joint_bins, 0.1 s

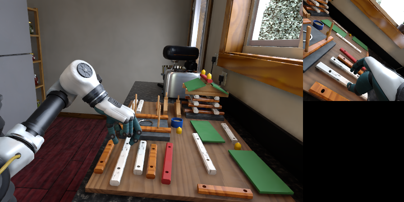R joints -13 18 131 -24 -103 66, 300 -388 83, 4 -9 -100, 37 -93 10, 32, tips 15 23 125, 24 71 125, 7 71 125, -10 40 66, -22 39 60. Torso joints 460. Base. Camera -171 -662 366, 89 36 -28, 40 -92 6

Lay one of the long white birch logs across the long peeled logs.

127 128 127 128 129 128 85 128 128 128 128 128 128 128 128 128 128 128 128 128 128 128 128 128 128 128
